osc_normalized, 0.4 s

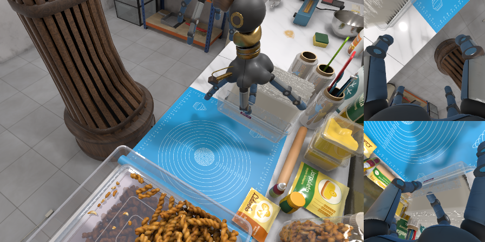R 853 -70 870, 32 4 -95, -11 99 0, 25, tips 0 -23 178, 145 0 158, 0 22 178, -145 0 158. L 576 115 965, 0 0 -100, 0 -100 0, 195, tips 0 110 179, 110 0 179, 0 -110 179, -110 0 179. Camera 886 -582 1354, -29 54 -79, 85 53 5

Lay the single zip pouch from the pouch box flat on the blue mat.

[0.000, 0.000, 0.000, 0.000, 0.000, 0.000, 0.85, 0.000, 0.028, 0.003, -0.002, 0.000, 0.002, 0.000, -0.029, 0.001, 0.002, 0.000, 0.002, 0.000, 0.000, 0.000, 0.000, 0.000, 0.000, -1.00, 0.000, 0.000, 0.000, 0.000, 0.000, 0.000, 0.000, 0.000, 0.000, 0.000, 0.000, 0.000]
